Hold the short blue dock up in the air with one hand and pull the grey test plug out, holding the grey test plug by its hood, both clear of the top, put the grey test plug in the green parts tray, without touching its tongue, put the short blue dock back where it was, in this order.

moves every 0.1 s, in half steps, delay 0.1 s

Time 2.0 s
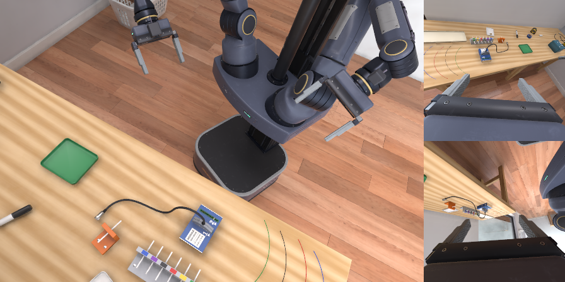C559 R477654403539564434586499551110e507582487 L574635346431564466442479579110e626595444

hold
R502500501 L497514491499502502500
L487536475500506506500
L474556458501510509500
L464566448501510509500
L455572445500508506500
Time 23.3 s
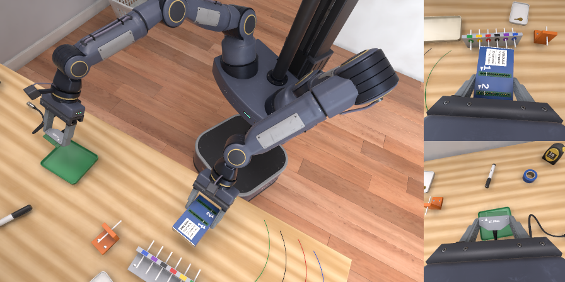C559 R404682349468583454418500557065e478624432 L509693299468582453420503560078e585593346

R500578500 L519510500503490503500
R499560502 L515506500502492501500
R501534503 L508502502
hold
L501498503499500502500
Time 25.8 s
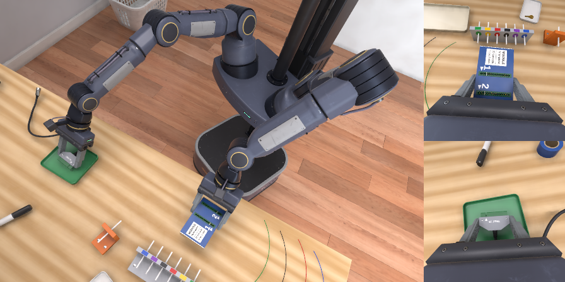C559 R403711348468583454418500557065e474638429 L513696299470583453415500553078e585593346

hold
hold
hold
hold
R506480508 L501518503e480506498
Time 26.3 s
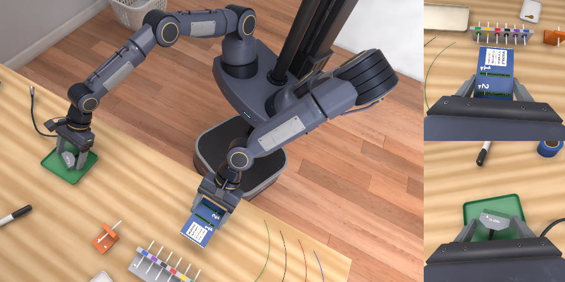C559 R403712348468583454418500557082e474638429 L513696299470583453415500553078e585593346

R508460513 L501538503500498500500
R511436518 L501550503
R517426520 L502548501
R518414523 L502542501500500500500
R516418522 L501532503
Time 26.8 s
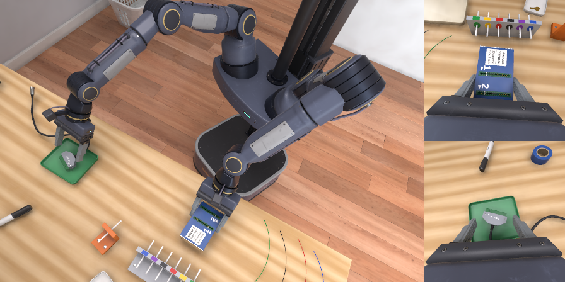C559 R405701351468583454418500557082e475627433 L513705299471583453415500552078e579597343

R513426519 L501522503
R512440514 L501514503500500500520
R507464511 L502506501
hold
R501498503
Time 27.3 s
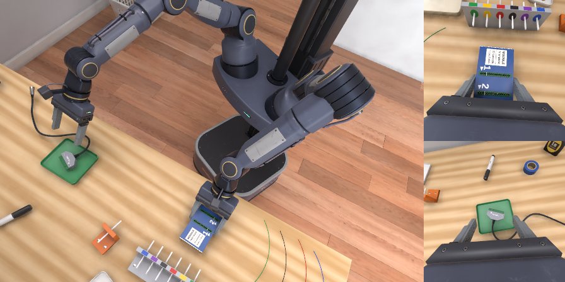C559 R407684355468583454418500557082e479616438 L513712299471584453415500552078e576600341

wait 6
R502498501
hold
hold
hold
L505476510
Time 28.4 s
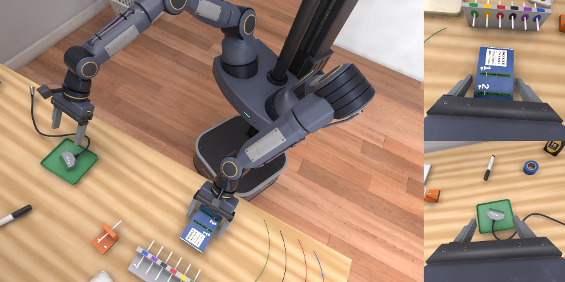C559 R407684355468583454418500557082e479616437 L513711299471583453415500552098e576600341

L512450516
R501498503 L515426524
L517418526
L514416528
L517416526
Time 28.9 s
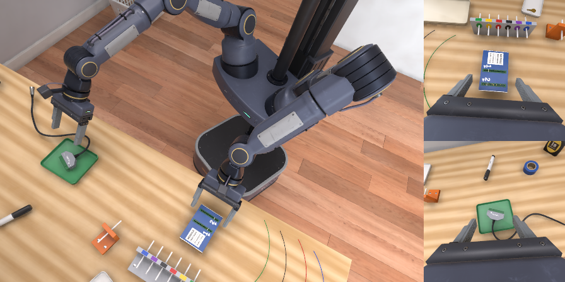C559 R407684355468583454418500557082e479616437 L516696303471583453415500552098e584592347

L514428523
L511442518
L507466511
L504486506
hold
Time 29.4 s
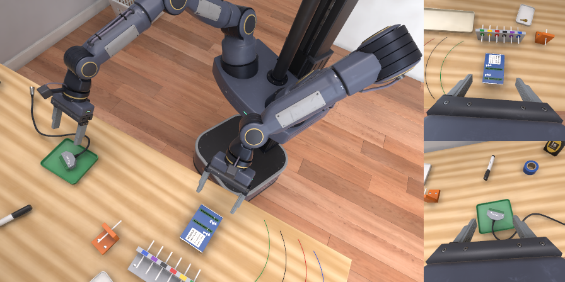C559 R407684355468583454418500557082e479616437 L518682308471583453415500552098e595586355

hold
hold
hold
L502498501
hold
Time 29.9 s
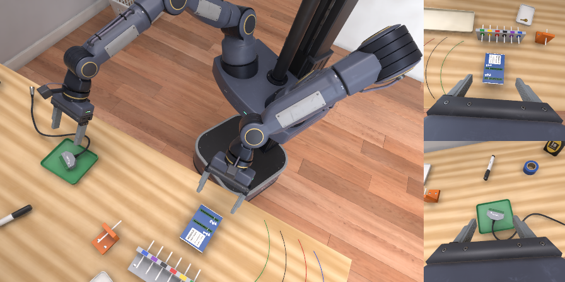C559 R407684355468583454418500557082e479616437 L519682308471583453415500552098e595586355

hold
hold
hold
hold
hold
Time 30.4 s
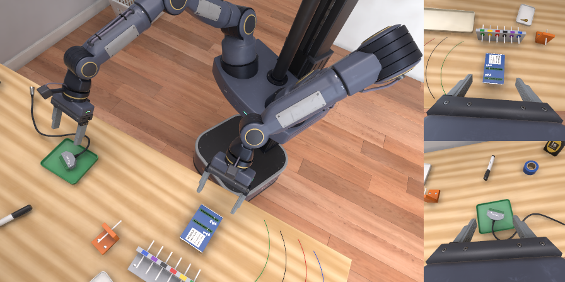C559 R407684355468583454418500557082e479616437 L519682308471583453415500552098e595586355

done
